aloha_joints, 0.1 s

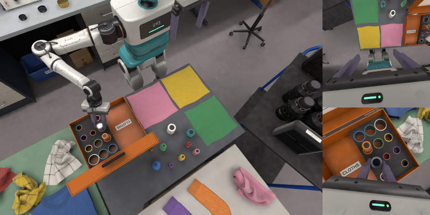R joints 86 103 -92 125 -116 75 69, 365 -529 926, 31 -29 -91, -68 -74 0, 39. L joints 151 -5 -113 45 -27 115 -128, 373 -9 1338, 0 0 -100, 0 -100 0, 128. Torso joints 362. Base. Camera 758 -439 1849, -29 26 -92, 58 81 5
[2.643, -0.095, -1.979, 0.785, -0.466, 2.013, -2.230, 1.00, 1.508, 1.795, -1.609, 2.178, -2.024, 1.309, 1.200, 0.31, 0.362, 0.000, 0.000, 0.000]

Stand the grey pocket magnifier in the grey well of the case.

[2.643, -0.095, -1.979, 0.785, -0.466, 2.013, -2.230, 1.00, 1.486, 1.790, -1.634, 2.174, -2.052, 1.272, 1.218, 0.28, 0.362, 0.000, 0.000, 0.000]
